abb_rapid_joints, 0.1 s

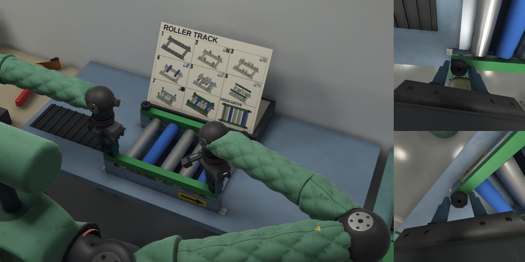R joints 121 64 -120 136 -83 80 100, 540 -279 116, 0 -1 -100, 54 84 -1, 44. L joints 97 45 -93 133 -85 88 -99, 536 96 116, 0 0 -100, -14 -99 0, 44. Torso joints 593. Base. Camera -390 -682 1322, 65 32 -69, 43 -90 -1
T_ROB_R: MoveAbsJ [120.8,64.3,-119.8,135.6,-82.6,80.0,99.8], vmax, fine, tool0;
T_ROB_R: g_MoveTo 44.4;
T_ROB_L: MoveAbsJ [97.4,44.6,-93.1,133.4,-85.1,87.6,-99.4], vmax, fine, tool0;
T_ROB_L: g_MoveTo 44.4;
Set_torso [593.2];
Set_base [0.0,0.0,0.0];

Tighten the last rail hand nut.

T_ROB_R: MoveAbsJ [120.1,64.5,-119.0,135.6,-82.8,80.3,72.3], vmax, fine, tool0;
T_ROB_L: MoveAbsJ [98.1,44.5,-93.8,133.4,-85.0,87.2,-71.9], vmax, fine, tool0;
